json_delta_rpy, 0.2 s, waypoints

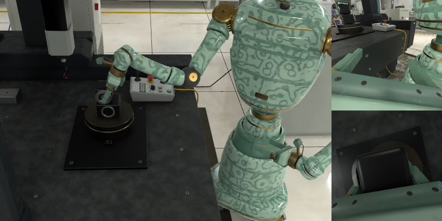R 516 -585 194, 24 -38 -89, -86 -52 0, 80. L 316 92 61, -27 -96 -7, -92 28 -27, 110. Camera 1576 292 1093, -71 -39 -58, -49 87 3

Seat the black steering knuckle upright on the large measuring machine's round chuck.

{"right": {"position": {"x": -3.3, "y": 0.1, "z": -1.0}, "rotation": {"roll": 0.9, "pitch": -0.9, "yaw": 0.0}, "grip": 0.64}, "left": {"position": {"x": -0.4, "y": 0.1, "z": 0.3}, "rotation": {"roll": 0.0, "pitch": -0.1, "yaw": 0.0}}}
